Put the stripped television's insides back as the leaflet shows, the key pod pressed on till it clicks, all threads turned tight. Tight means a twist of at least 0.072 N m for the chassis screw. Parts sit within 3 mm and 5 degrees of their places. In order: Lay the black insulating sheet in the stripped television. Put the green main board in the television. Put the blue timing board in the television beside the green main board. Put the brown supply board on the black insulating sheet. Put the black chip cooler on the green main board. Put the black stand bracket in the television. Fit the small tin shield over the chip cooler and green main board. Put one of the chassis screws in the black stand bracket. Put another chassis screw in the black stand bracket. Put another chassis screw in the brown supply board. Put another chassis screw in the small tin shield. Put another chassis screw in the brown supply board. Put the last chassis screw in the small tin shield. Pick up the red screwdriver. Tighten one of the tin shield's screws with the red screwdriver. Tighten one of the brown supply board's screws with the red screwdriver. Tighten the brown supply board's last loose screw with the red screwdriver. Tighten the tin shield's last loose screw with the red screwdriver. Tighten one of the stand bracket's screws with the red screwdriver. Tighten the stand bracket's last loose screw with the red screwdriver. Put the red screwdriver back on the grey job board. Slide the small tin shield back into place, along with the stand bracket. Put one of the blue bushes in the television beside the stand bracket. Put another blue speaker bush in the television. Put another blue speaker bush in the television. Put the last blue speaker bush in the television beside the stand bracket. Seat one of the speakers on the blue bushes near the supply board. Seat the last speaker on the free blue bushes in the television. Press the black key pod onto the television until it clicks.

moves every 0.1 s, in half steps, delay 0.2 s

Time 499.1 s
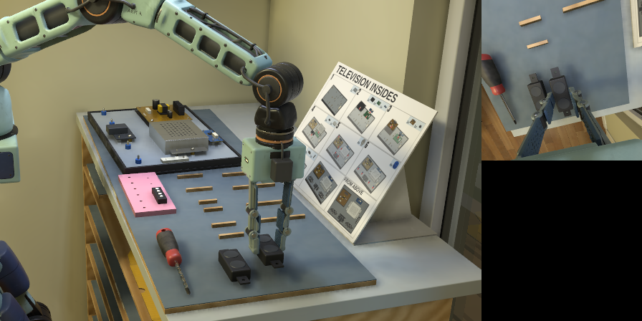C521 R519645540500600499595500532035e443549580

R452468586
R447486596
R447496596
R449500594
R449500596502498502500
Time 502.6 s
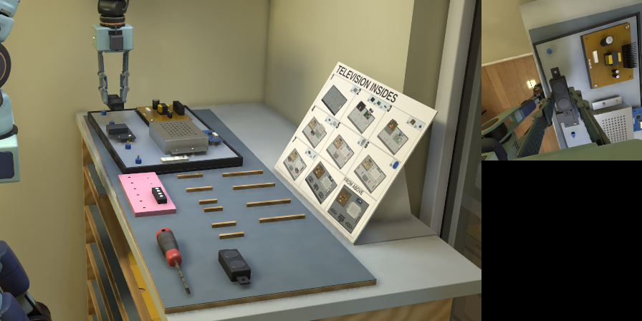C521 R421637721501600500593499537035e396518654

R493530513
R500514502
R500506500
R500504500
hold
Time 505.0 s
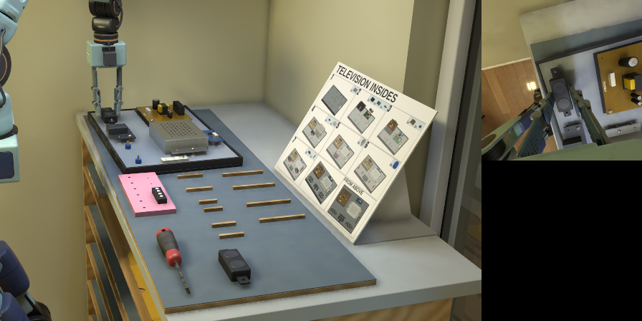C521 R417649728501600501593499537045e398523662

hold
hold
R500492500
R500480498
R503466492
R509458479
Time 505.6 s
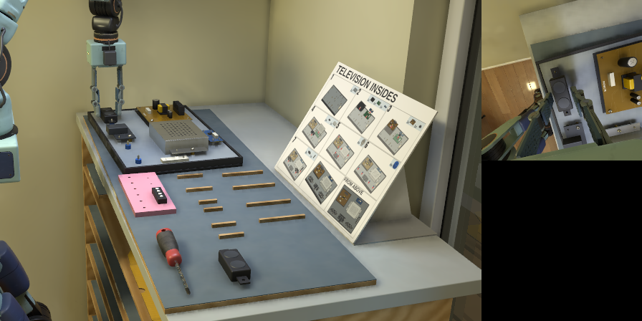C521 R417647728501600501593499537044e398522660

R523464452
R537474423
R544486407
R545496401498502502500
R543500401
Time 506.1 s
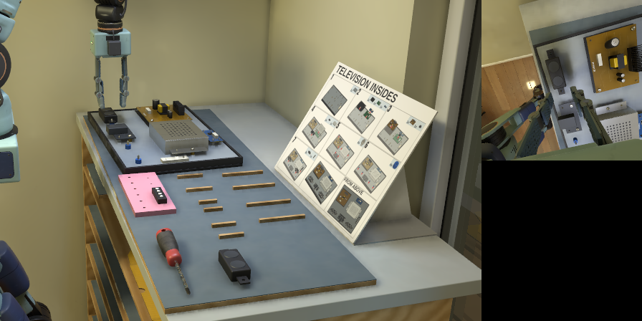C521 R424639712501600501593499537044e397515647

R545500401
R545500399
R545500401
R545500403498502500500
R545500401
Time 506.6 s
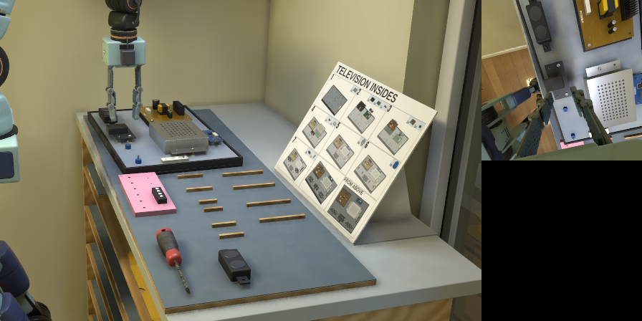C521 R437639684500600501593500536044e396509633

R545500399
R545500401
R545500403498502498500
R543500403
R545500399
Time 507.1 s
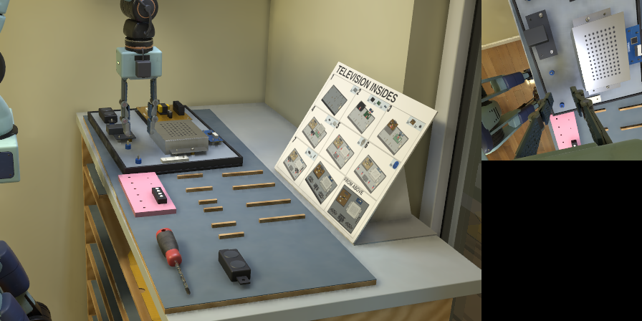C521 R449639657500600501594500535044e396507623

R545500399
R547500398498502500500
R545500401
R545500403
R545500403e527510484
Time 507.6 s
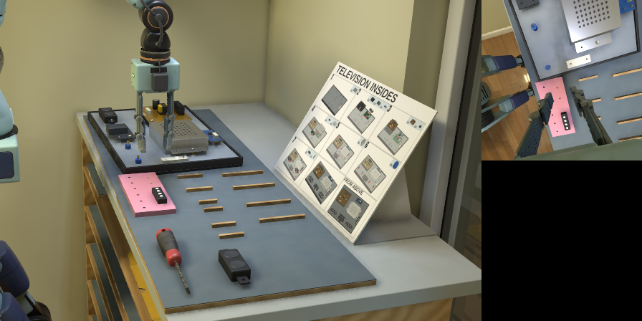C521 R462639629500600500594500534044e400508616

R547500400
R547500398500502500500
R545500401
R545500401
R547500398498500498500
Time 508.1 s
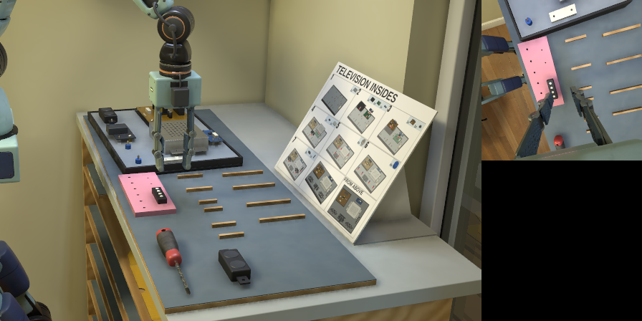C521 R474639601499600501594500533044e409511609

R545500401498502498500
R545500403
R547502398
R547502398
R545500401
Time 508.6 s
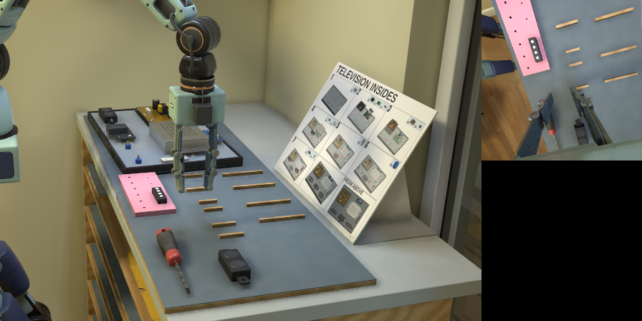C521 R487639573500600500595500532044e420519598

R545500401498502498500
R545502403e541546459
R545508403
R544518407
R533534425
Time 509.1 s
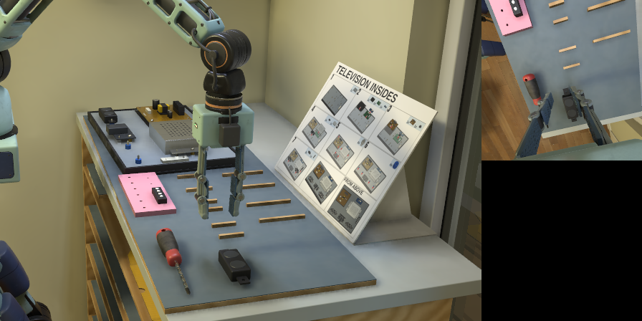C521 R500639546500600500595500532044e431531585

R521544452
R511534479
R504518494498502498503
R502508500
R500504502
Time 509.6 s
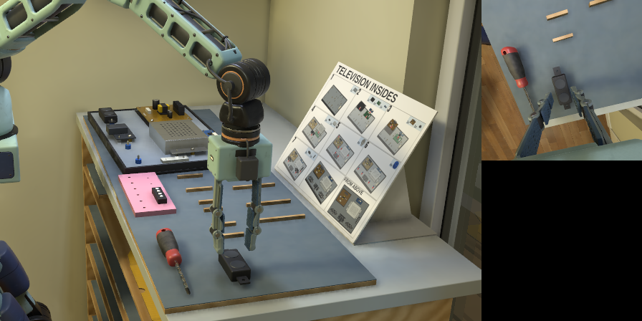C521 R505647534500600499595500531046e437542578

hold
hold
hold
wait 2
R500514500502498500500
R502530500
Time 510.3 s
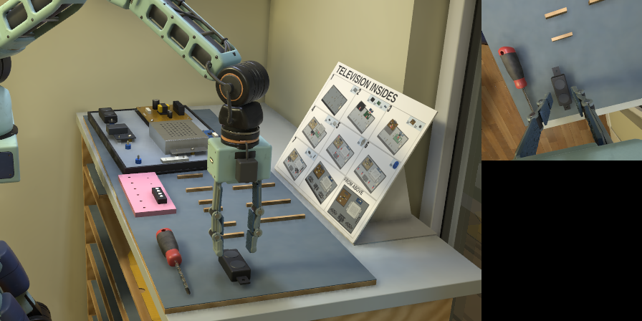C521 R505648534500600499595500531047e437542578

R502534500
R500526502500498500500
R498514502
hold
R500500500
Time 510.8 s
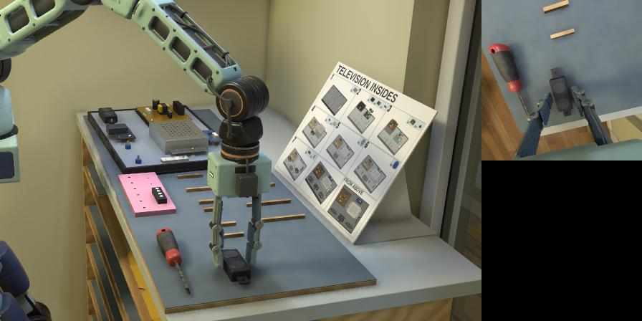C521 R505655534500600500595500532047e439545576

R500500500500500500482
hold
R500500500
hold
hold
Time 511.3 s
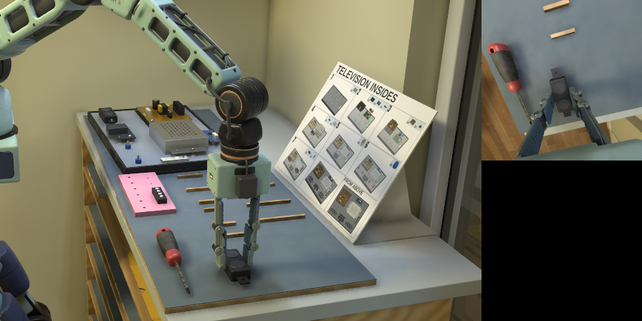C521 R505655534500600500595500532035e439545576

R500500500500500500491
hold
hold
R500490500
R500478500
R498458504
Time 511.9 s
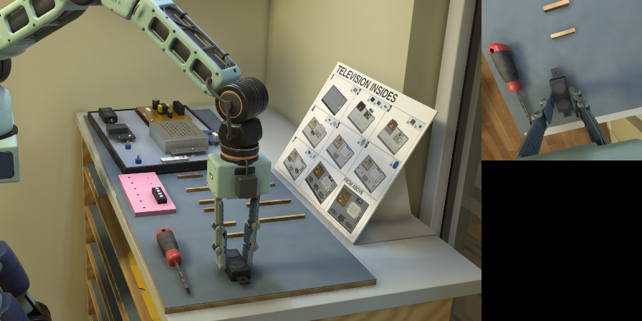C521 R505655534500600500595500532035e438545576

R495442512
R484436535
R472440558
R460458581
R454480593e460442557
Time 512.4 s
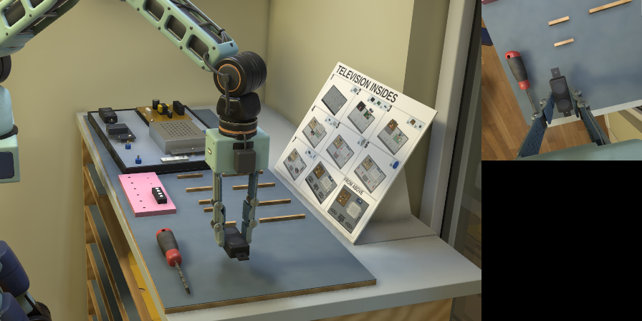C521 R503641539501600500595499532035e432533582

R453494598500498502500e462450557
R453498598e461456549
R451500598502498502500e459460545
R451500600
R451500600
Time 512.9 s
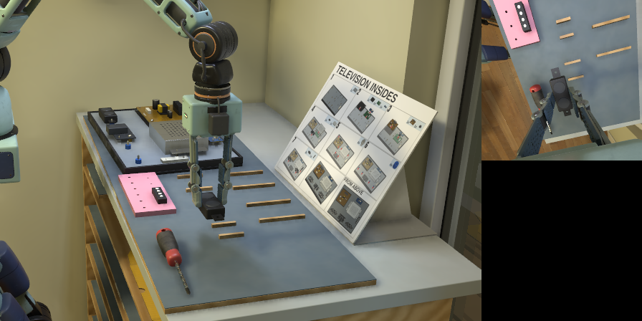C521 R489637568501600499594499533035e420519597

R453498598
R453498598500498502500
R451500600
R451500598
R453500598502498500500
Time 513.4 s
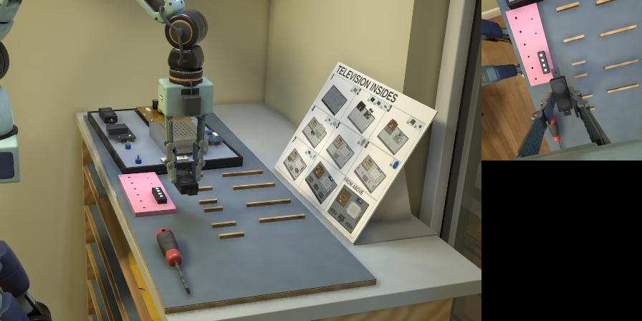C521 R476637593501600499594500534035e408511608

R453498598
R451498598
R451500600
R451500600
R453500600502498502500
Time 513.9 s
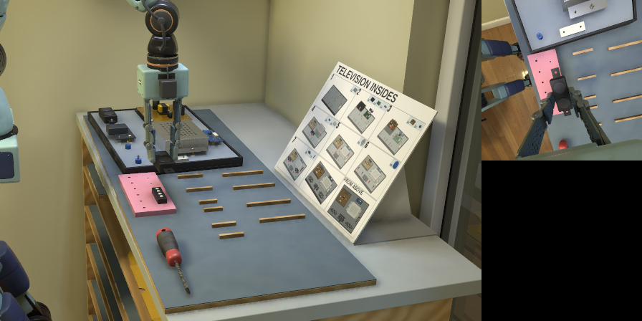C521 R463637620501600500594499535035e397507615

R453500598
R453502596
R453506596
R460516585500498500500
R467528569
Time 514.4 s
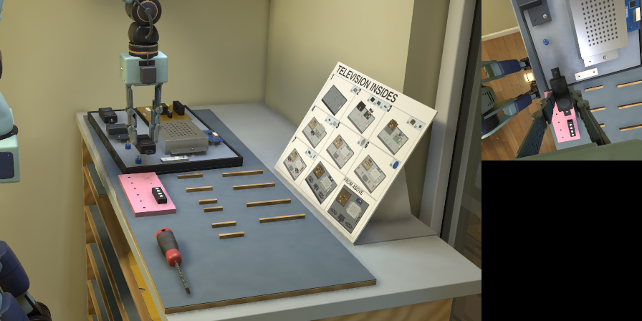C521 R448638650501600500593499536035e392506621

R481530539
R493528515
R500516502
R500508500
hold
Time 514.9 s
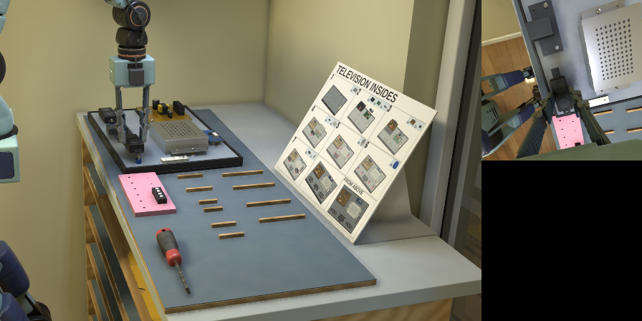C521 R444645660501600500593499537035e397508626

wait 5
R500500500
R500504500
R500508500
R500510500
R500510500
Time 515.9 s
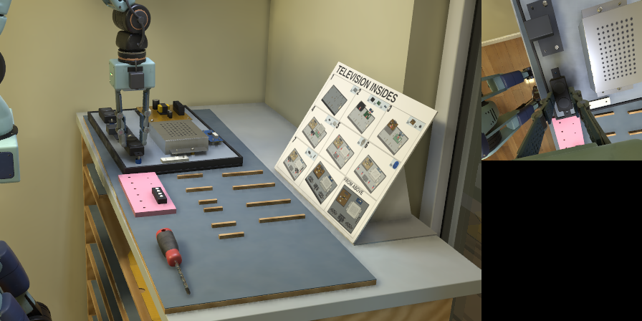C521 R444646660501600500593499537035e398509626

R500510500
R500510500
R500500500
hold
hold
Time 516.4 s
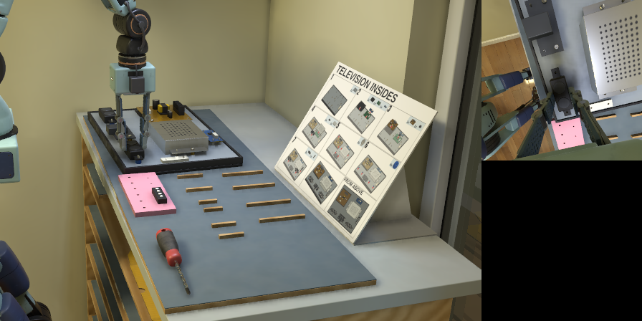C521 R444648660501600501593499537035e399509627

hold
hold
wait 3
R500498500502498500500
R500502500
R500506500
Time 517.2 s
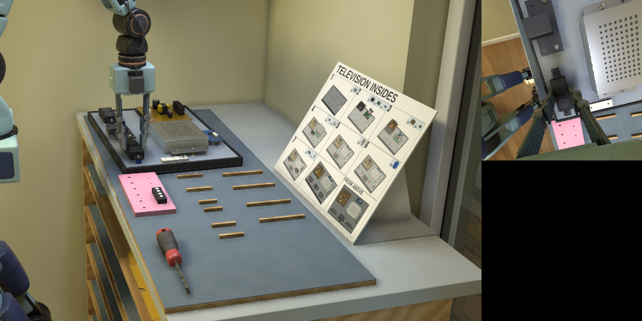C521 R444647660501600501593499537035e399509627

R500510500
R500512500
R500500500
hold
hold
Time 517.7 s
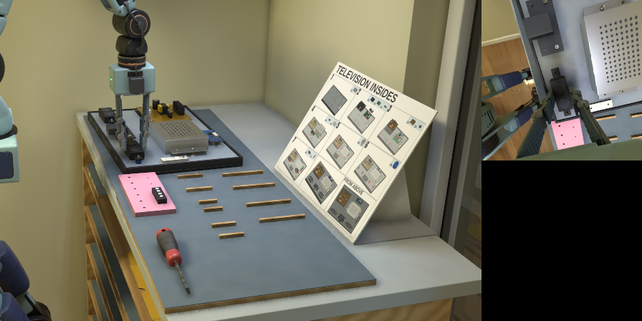C521 R444648660501600501593499537035e399509626

hold
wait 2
R500500500500500500510
R500500500500500500509
hold
hold
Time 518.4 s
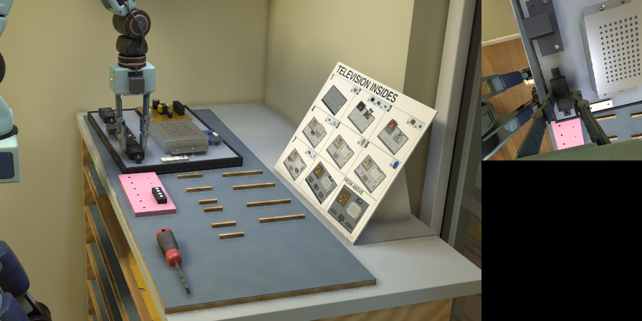C521 R444648660501600501593499537044e399509626

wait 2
R500492500
R502480498
R505468488
R510462473500502500497
R520468446
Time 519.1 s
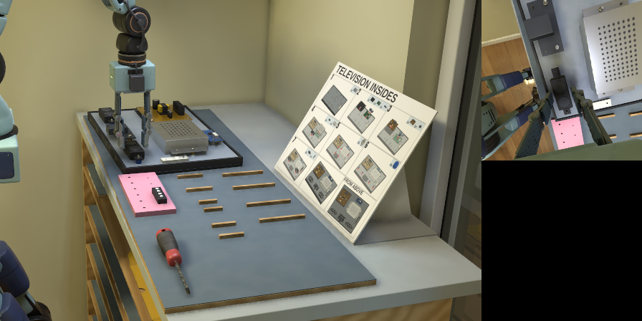C521 R444645660501600501593499537044e396508624

R529480424498502500494
R534492411498504502500
R534498409498504502492
R535500405
R535500405498502500500
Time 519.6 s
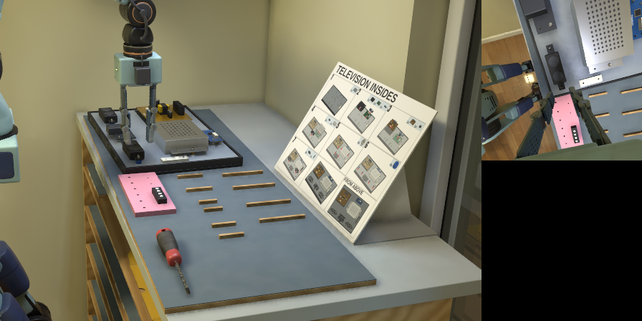C521 R451639641500600501594499535036e393506618

R535500405498504500500
R536502409498504498500
R534512411498504498500
R532522418
R522534442498502500500
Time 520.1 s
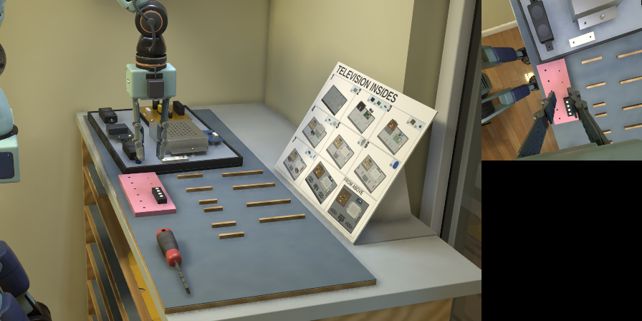C521 R461639616500600500595500532030e399508612

R512538467
R505528486
R502514496
R500506500
hold
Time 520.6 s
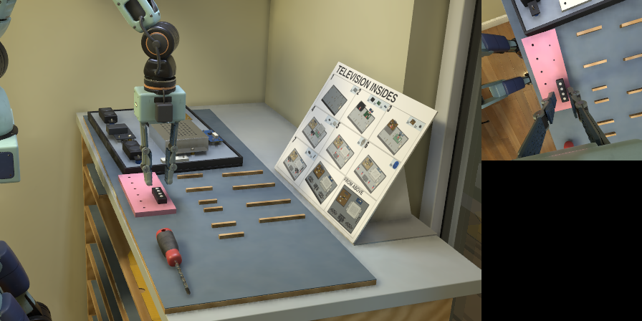C521 R465647604500600500595500531030e407511609

hold
hold
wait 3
R500512500
R502526500502498500500
R502530500
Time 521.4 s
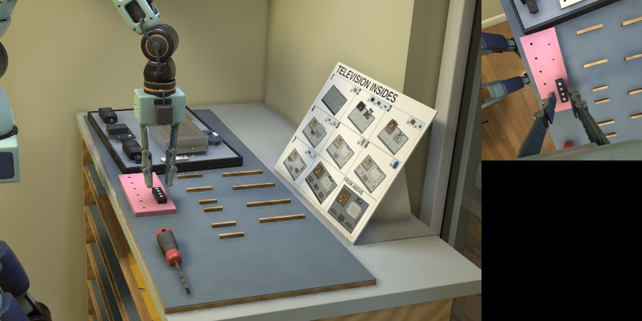C521 R465648604500600499595500531030e408511609

R500524500
hold
R500504500
hold
R500500500500500500483
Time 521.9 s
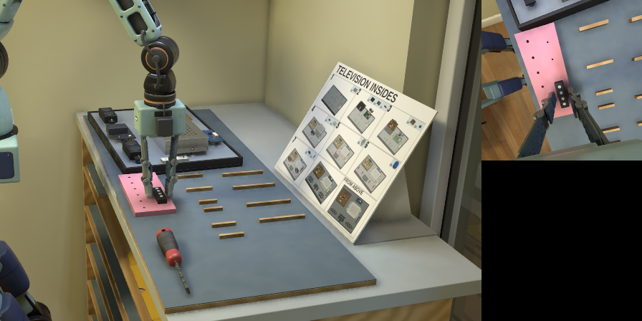C521 R465653604500600500595500532030e412513609

hold
hold
hold
hold
R502500500500500500491
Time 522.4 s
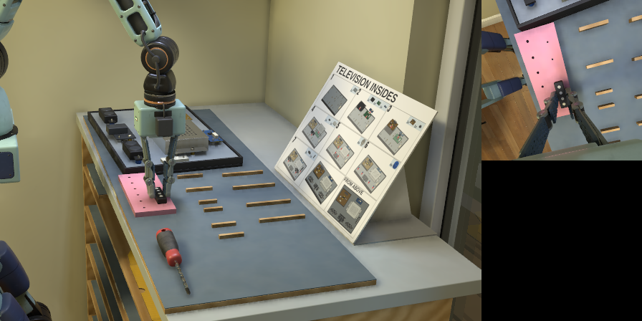C521 R465653604500600500595500532019e412513609

hold
R500500500
hold
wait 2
R500490500
R500476502500504500500
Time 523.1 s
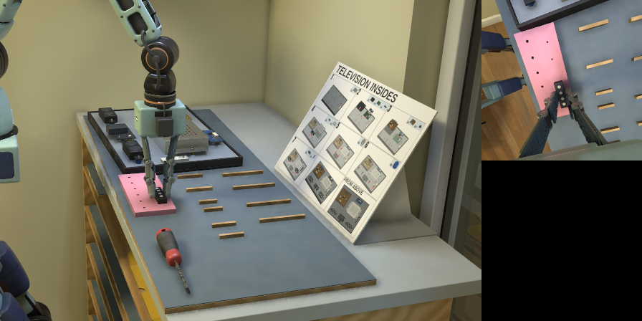C521 R465653604500600500595500532019e412513609

R501456508500518500500
R501440518500534500500
R503442540500550500500
R504454562498562502500
R507472576498568502500
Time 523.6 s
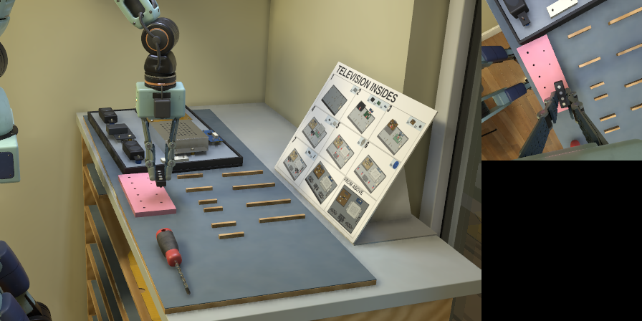C521 R465641609501600501600499508019e403509612

R508486584500570500500
R508496586502570500500
R508500586502568500500
R506502586500568500500
R506504586500570500500
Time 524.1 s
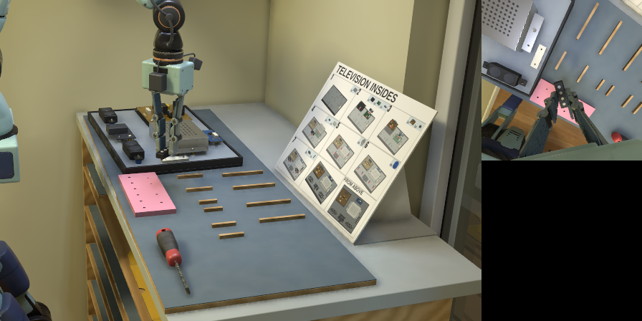C521 R467637631500600500584500446019e402509621

R506512584502570500500
R508520578502566498500
R506532554500544498500
R502538528500522500500
R501530510502510500500
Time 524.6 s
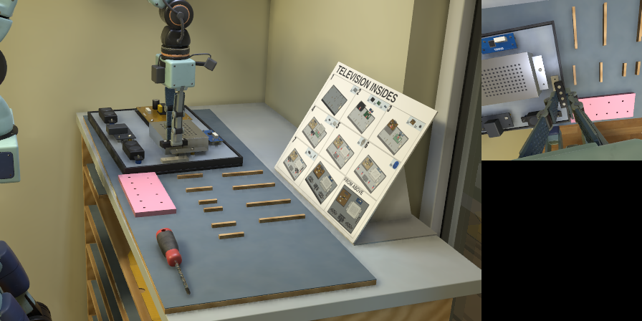C521 R469642652500600499540499408019e407513632

R500516502
hold
R500502500
hold
hold
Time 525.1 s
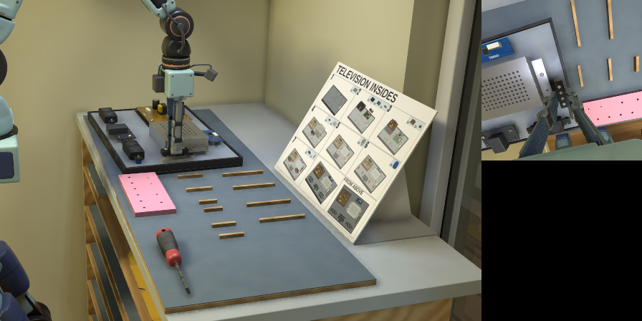C521 R469646654500600500536500407019e409515634

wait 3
R500502500
R502504500502498498500
R502506500
R500508500e503504508
R500512500
R500512500
R500508500
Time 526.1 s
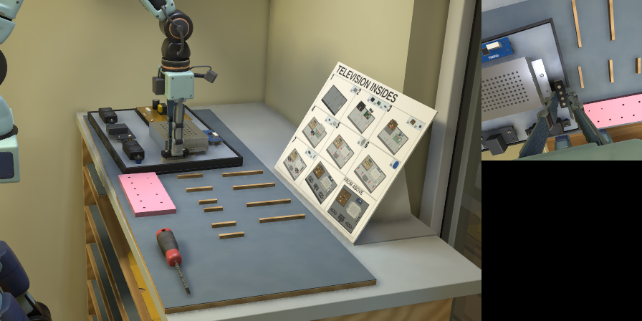C521 R469648654501600501537500407019e410516635

R500500500
hold
hold
hold
hold
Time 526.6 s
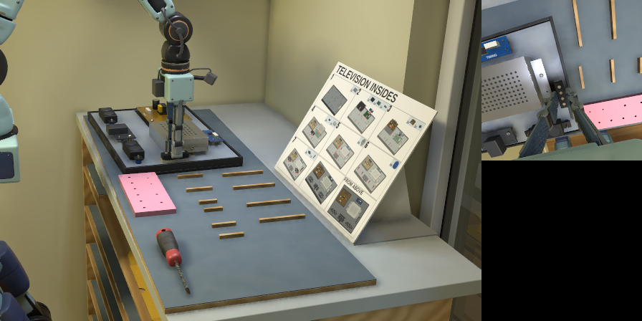C521 R469649654501600501537500407019e410516635

hold
R500504500
R500508500
R500512500
R500514500
R500518500
R500522500
hold
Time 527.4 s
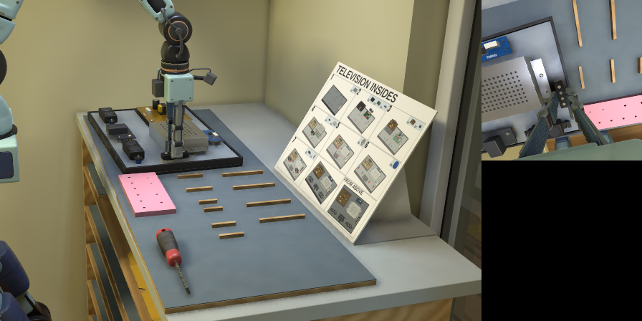C521 R469649654501600501537500407019e410516635

hold
R502512500
R502504500
R502500500
R502498500
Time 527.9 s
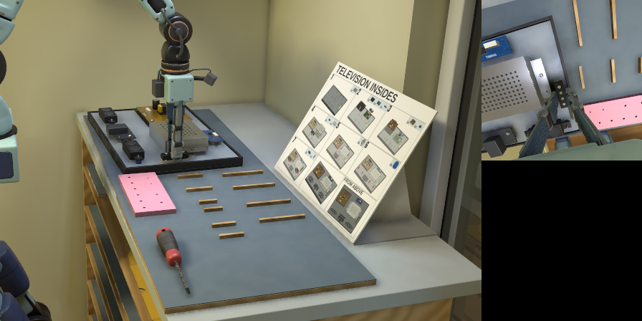C521 R469649654501600501537500407019e410516635

R502496500
hold
hold
R500500500
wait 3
R500500500500500500510
R500500500500500500509
hold
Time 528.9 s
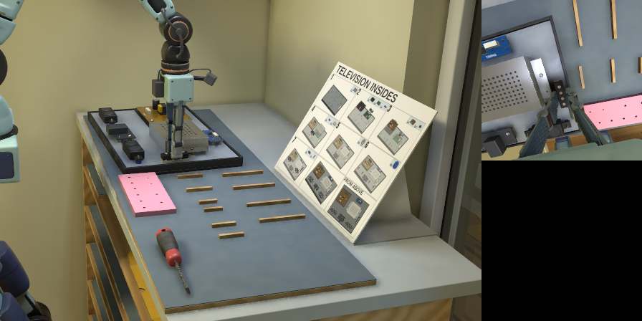C521 R469649654501600501537501407020e410516635

hold
hold
hold
R500488500
R502472500
R502450498
